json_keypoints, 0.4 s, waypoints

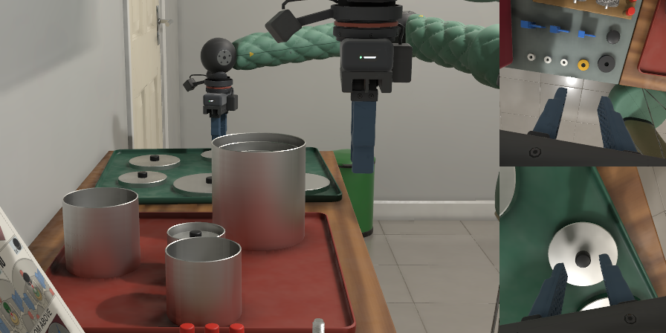R 755 -540 51, 0 0 -100, -17 -99 0, 39. L 451 635 287, 0 0 -100, 1 -100 0, 38. Base. Camera 486 1470 479, 9 -97 -24, -100 -10 0
{"right": {"points": [754.8, -539.8, 170.8, 760.3, -510.6, 50.9, 750.4, -568.9, 50.8]}, "left": {"points": [451.1, 635.3, 407.4, 451.2, 606.0, 287.5, 450.9, 663.9, 287.3]}, "base": [0.0, 0.0, 0.000]}

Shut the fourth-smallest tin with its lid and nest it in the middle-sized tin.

{"right": {"points": [755.4, -538.9, 147.5, 760.9, -509.8, 27.6, 751.0, -568.1, 27.5]}, "left": {"points": [451.1, 635.5, 407.4, 451.2, 606.1, 287.5, 450.9, 664.0, 287.2]}}
